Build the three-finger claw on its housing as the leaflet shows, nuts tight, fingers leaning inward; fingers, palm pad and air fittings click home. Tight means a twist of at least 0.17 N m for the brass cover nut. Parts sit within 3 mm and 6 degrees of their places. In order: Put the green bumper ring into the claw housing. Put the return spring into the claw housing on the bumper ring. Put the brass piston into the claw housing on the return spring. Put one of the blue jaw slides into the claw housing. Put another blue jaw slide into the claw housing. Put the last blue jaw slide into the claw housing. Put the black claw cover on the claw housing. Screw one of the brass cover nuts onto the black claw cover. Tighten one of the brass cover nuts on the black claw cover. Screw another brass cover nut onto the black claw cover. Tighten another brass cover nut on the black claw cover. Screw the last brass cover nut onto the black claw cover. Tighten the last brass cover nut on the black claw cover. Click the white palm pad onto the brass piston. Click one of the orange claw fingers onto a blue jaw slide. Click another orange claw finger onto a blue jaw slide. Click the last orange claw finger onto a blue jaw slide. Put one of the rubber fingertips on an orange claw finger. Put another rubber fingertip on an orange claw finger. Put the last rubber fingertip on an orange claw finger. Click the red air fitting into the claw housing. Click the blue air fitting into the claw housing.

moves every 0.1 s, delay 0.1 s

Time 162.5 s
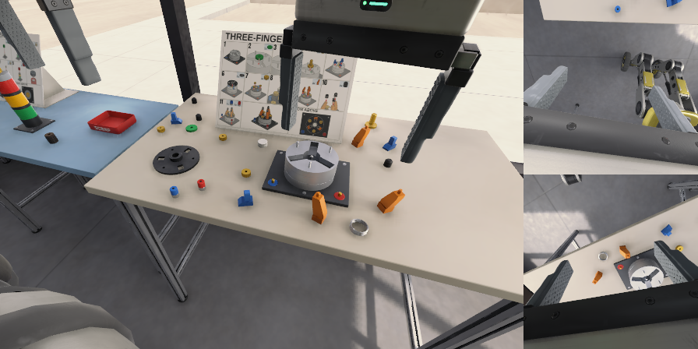C542 R519536303500600500411500546110e579497266 L434529330500600500589500454110e392489273 E528542

hold
R500497500 L500497500
R500491500e500491500 L500491500e500491500
R500482500e500482500 L500483500e500482500
R500477500e500478500 L500477500e500478500
R500475500e499477499 L500474500e501478500
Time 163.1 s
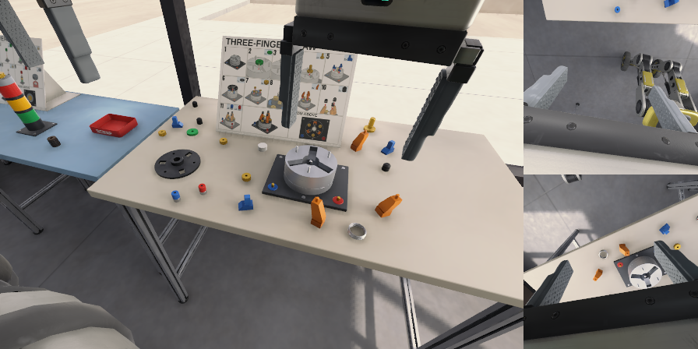C542 R519535303500600500411500547110e579498266 L434528330500600500589500454110e392490273 E528542

R500478500e499479500 L500477500e501479500
R500480500e500480500 L500480500e500480500
R500483500e501482501 L500484500e499481500
R500490500e502486501 L500491500e498486500
hold
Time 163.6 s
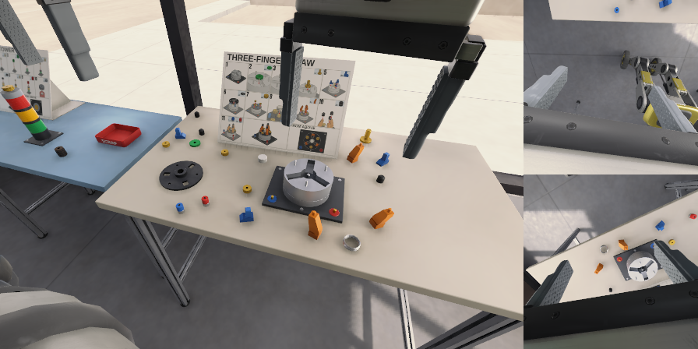C542 R519535303500600500411500546110e578498266 L434528330500600500589500454110e392490273 E528542

hold
hold
hold
hold
hold
L498502501500499499500
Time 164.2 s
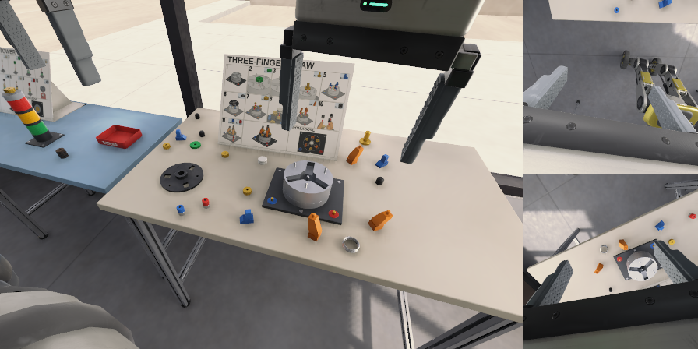C542 R519536303500600500411500546110e579497266 L434529330500600500589500454110e392490273 E528542

L496505501500498498500
L493508502499496497500e492512500
L491511503499495495500e489517501
L491515503498494494500e487522502
L492519504498494494500e487525504
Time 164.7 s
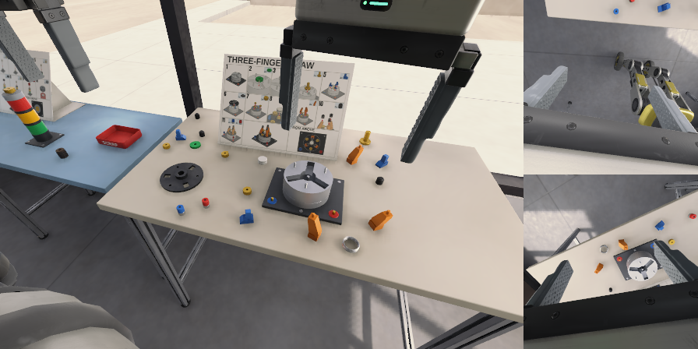C542 R519536303500600500411500546110e579497266 L431532331505600499591495458110e388495273 E528542

L494523505497494493500e488528506
L497526506497494493500e488532508
L502528507496495493500e490535512
L508530508495496493500e494535517
L514531509495498494500e497536520
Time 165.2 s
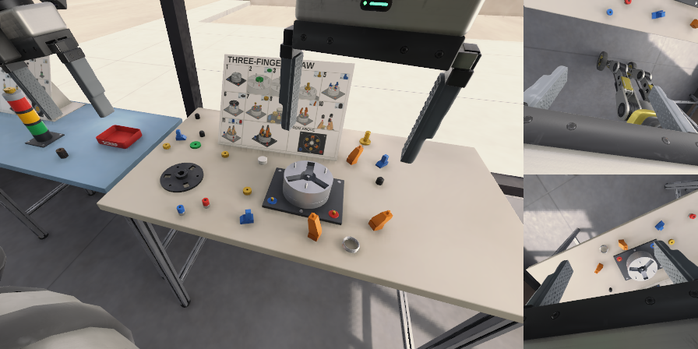C542 R519536303500600500411500546110e579497266 L430547334521598494593478471110e382511277 E528542

L521529509496500496500e501533523
L527527509497501498500e506528527
L531524509497503499500e510526531
L534520509498504500500
L535516509499505502500
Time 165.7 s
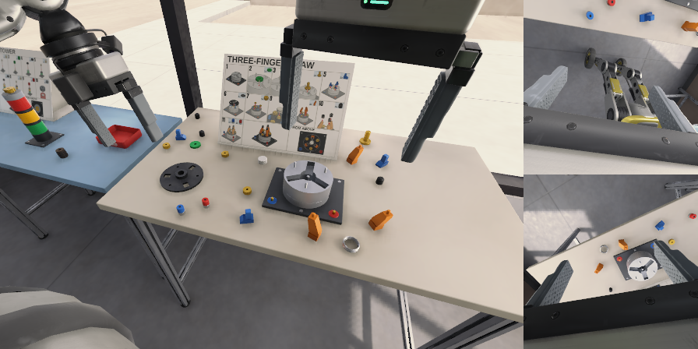C542 R519536303500600500411500547110e579497266 L444562339526596487591471470110e384528291 E528542

Re500500501 L535512507501505504500e520508531
L533509507503505505500e521501529
Re501499500 L534505507505506507500e523495529
Re499500500 L529503506505505508500e523492525
L523500506505504507500e521490520
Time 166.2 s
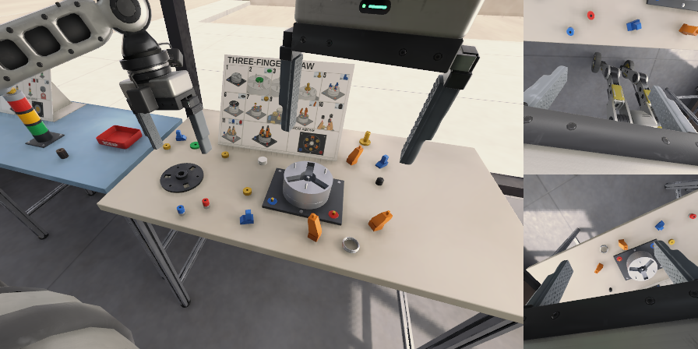C542 R519537303500600500411500546110e579498266 L462568343515598488590481460110e395532308 E528542

L519499505505504506500e518490516
L515498504506503506500e516490513
L512498504505502506500e513490510
L509498504504502505500e510490507
L506498503503501503500e508493505
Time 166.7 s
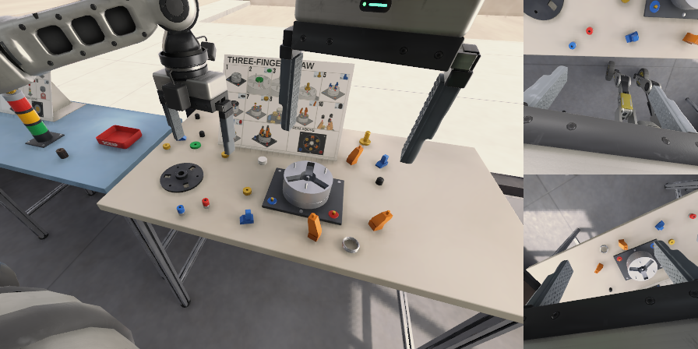C542 R519536303500600500411500546110e579497266 L471567346502600497589497454110e405527317 E528542

L503498501502500501500e504495502
Le501497500
L500500500
hold
hold
hold
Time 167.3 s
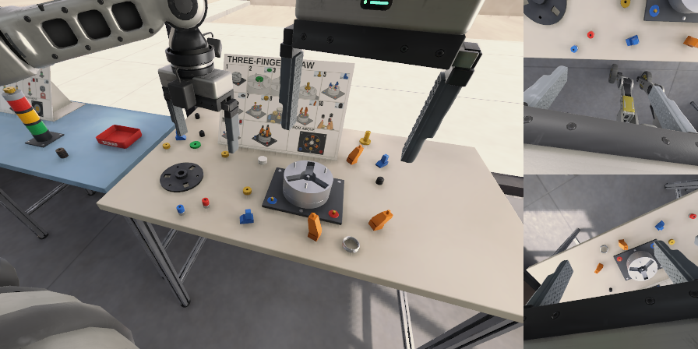C542 R519536303500600500411500546110e579497266 L472566347500600500589500454110e407524318 E528542

B500500506
B500500516
B500500528
R499500500 L499500500 B500500540
B500500550
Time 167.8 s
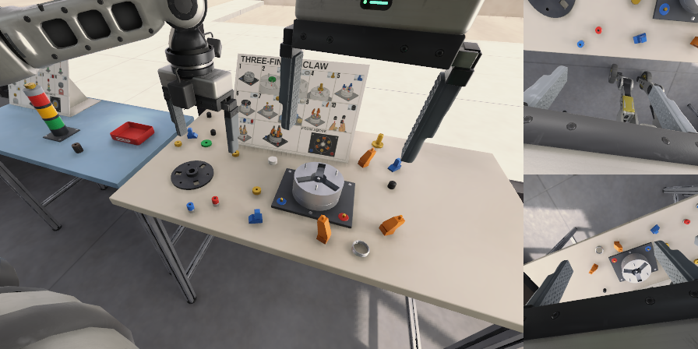C542 R519536303500600500411500546110e579497264 L472566347500600500589500454110e408524320 E528542

R499500500 L499500500 B500500559
L499500500 B500500566
R499500500 B500500571
L499500499 B500500574
B500500575
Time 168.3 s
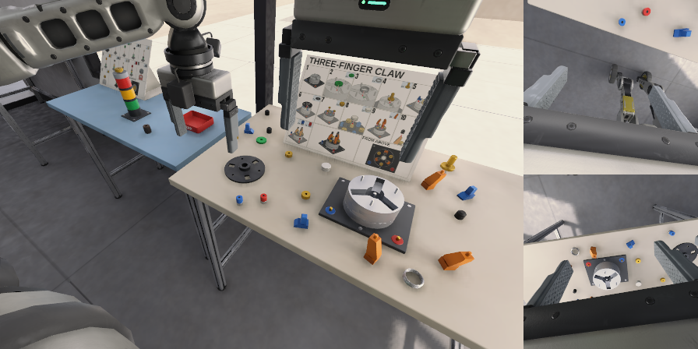C542 R519536303500600500411500546110e580497263 L472566347501600500589499454110e409524321 E528542

B500500574
B500500571
B500500566
L500500500500500501500 B500500559
B500500551
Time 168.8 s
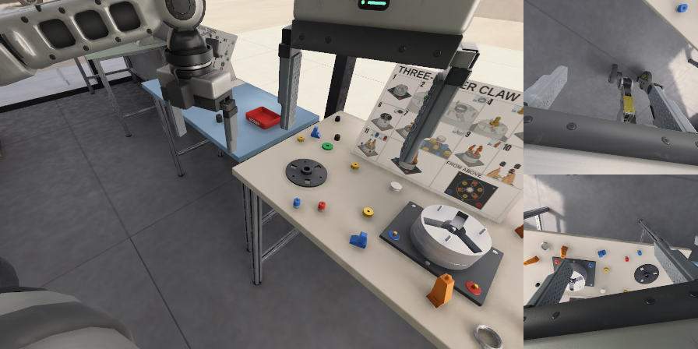C542 R519536303500600500411500546110e579497264 L472566346501600500589499454110e409524320 E528542

L501500500 B500500541
B500500530
R501500500 L501500501 B500500518
B501500507
L502500500 B508500501
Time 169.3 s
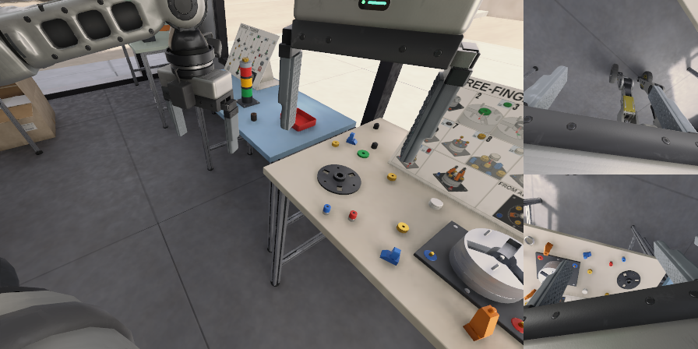C542 R519536303500600500411500546110e579497266 L472566347500600500589500454110e407524319 E528542

B520500500
R502501502 B534500500
B546500500
R501501502 B554500500
B558500500
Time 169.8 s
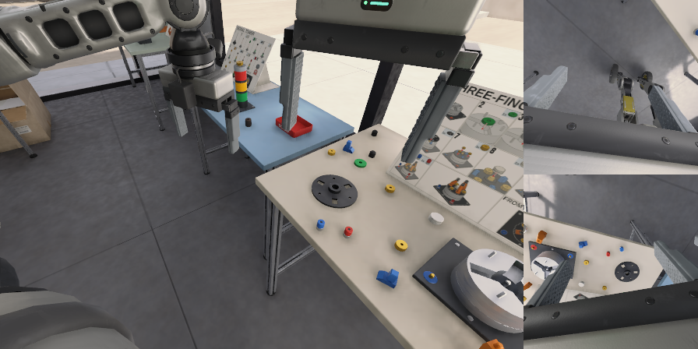C542 R519536303500600500411500547110e577497263 L472566347500600500589500454110e406524316 E528542

B560500500
B559500500
B554500500
B546500500
B536500500
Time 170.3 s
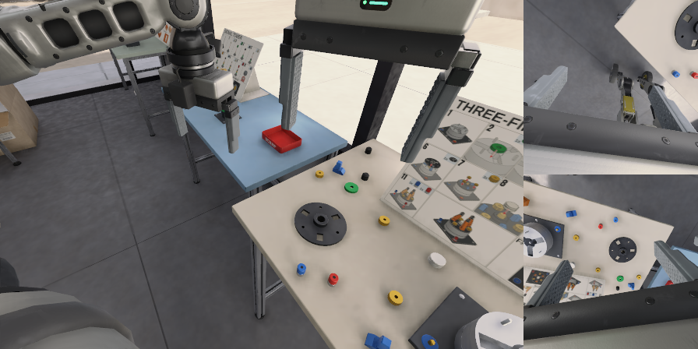C542 R519536303500600500411500546110e577497263 L472566346500600500589500454110e406524316 E528542

B524500500
B511500500
B502500496
B498500485
B499500472
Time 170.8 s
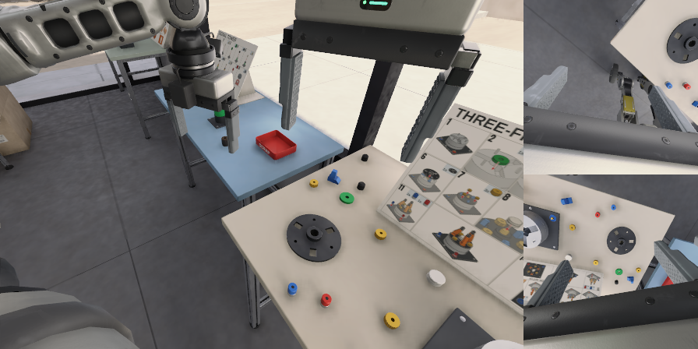C542 R519536303500600500411500546110e579497266 L472566347500600500589500454110e407524318 E528542

B500500460
R502500501 L502500501500501500500 B501500450
B501500441
R501500499 B501500434
B500500429
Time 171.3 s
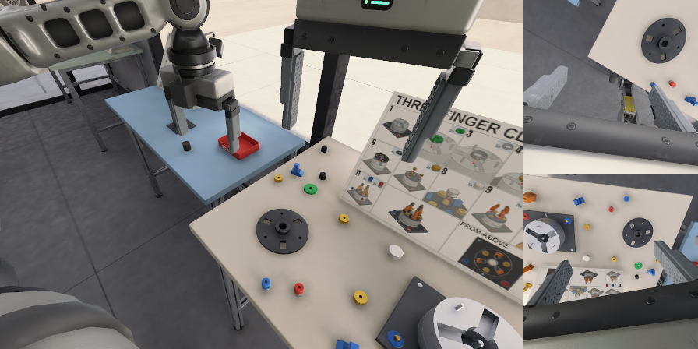C542 R519536303500600500411500546110e578497268 L472566347500600500588500453110e405524316 E528542

B500500427
B500500426
B500500428
B500500431
B500500437
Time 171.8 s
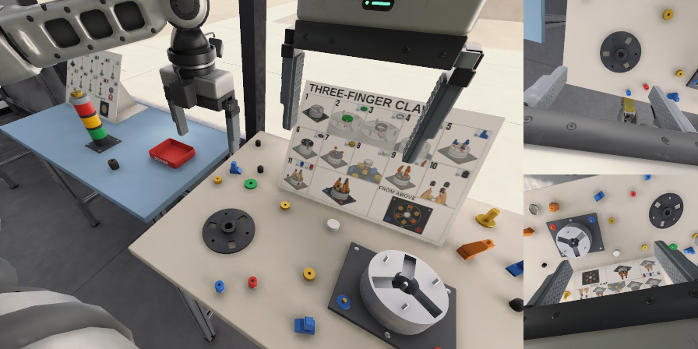C542 R520536303500600500411500546110e578497268 L472566347500600500588500453110e405524316 E528542

B500500445
B500500455
B500500466
R499500500 B500500478
L499500500 B500500490
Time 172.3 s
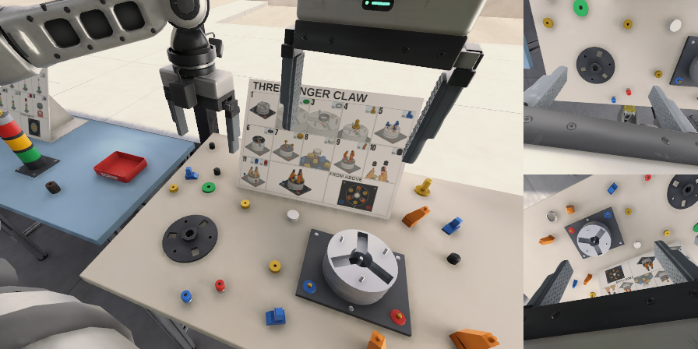C542 R519536303500600500411500546110e579497266 L472566347500600500588500453110e407524319 E528542

L498500500
R499500501
hold
R500500500
hold
hold
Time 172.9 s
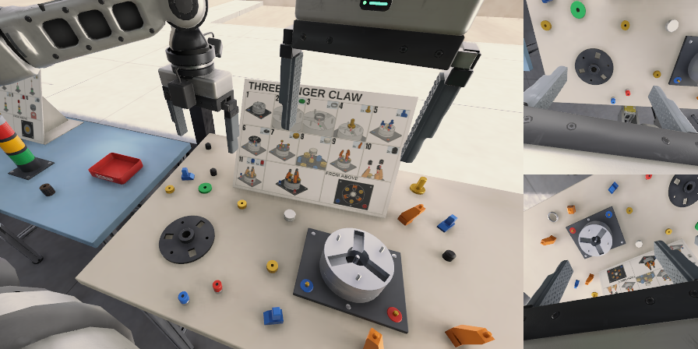C542 R519536303500600500411500546110e579497266 L472566347500600500588500453110e407524318 E528542

E495502
E474509
E443519
E416528
E406531
E418527
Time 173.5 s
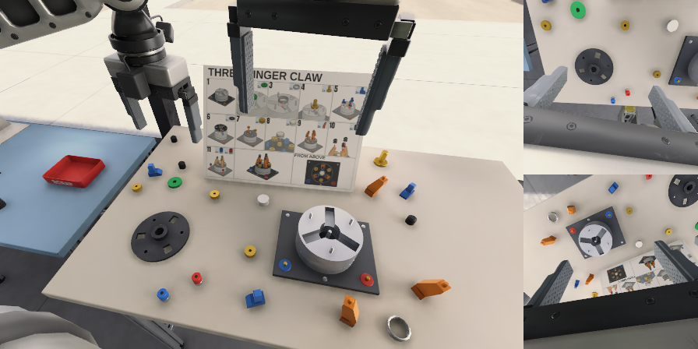C546 R505535307500600500404500528110e570496281 L450565340500600500596500471110e392523300 E517546

E447518
hold
hold
hold
hold
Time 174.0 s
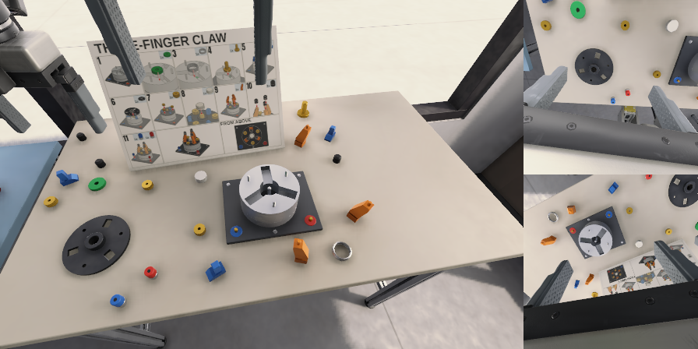C552 R483533306500600500400500500110e553494301 L421563322500600500600500500110e376521267 E500552

hold
hold
R511500500500501500500 L492500505500499500500
R524499500500503500500 L484500510500497500500
R538499501500504500500 L478503514500495500500
R550501501500506500500 L474507517500493500500
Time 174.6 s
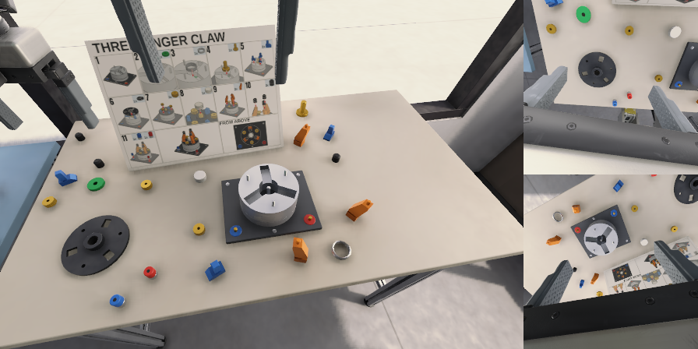C552 R490533306500600500400500502110e558495301 L416563325500600500600500503110e376521267 E500552

R557503501500508500500e555506490 L473512517500492500500
R560504501499510499500e557499480 L475517516500491500460
R561505500499512499500e556500474 L478522514500489501460
R560507500500513500500e554509473 L480525512501488501468
R560511501500514500500e550517473 L484529511501487500500
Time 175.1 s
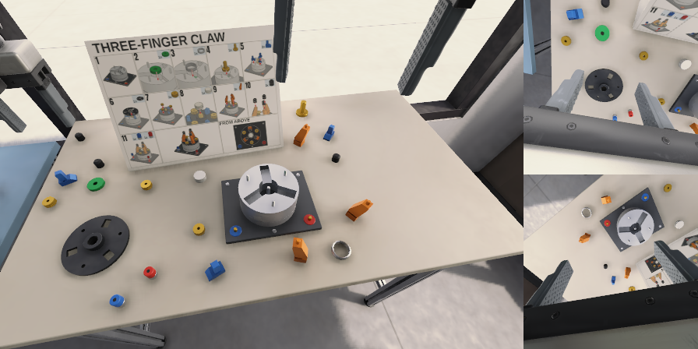C552 R522535307500600500402499521110e588496293 L402572334500600499598500521068e376524267 E500552

R559513501499515499500e546520471 L486532510500486500500
R557517500499515499500e540521469 L488537508500485500500
R553520500500514499500 L490541506501484501500
R547522500500513499500 L492544505501484501500
R541523501500511499500 L494545504500486500500
